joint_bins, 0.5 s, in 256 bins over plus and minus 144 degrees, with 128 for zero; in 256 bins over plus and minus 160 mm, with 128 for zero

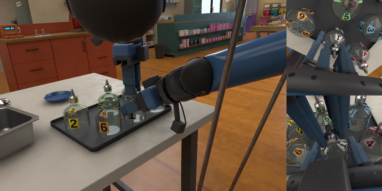R joints -52 -4 75 -60 -23 70, 434 111 50, 76 42 -49, 48 -88 0, 64. L joints -16 2 97 0 -100 -116, 436 112 99, 0 0 -100, 74 -67 0, 21. Torso joints 802. Base. Camera -109 255 282, 90 -28 -34, -32 -95 -5

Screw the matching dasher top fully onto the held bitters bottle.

128 128 128 128 128 128 148 128 128 128 128 128 127 98 128 128 128 128
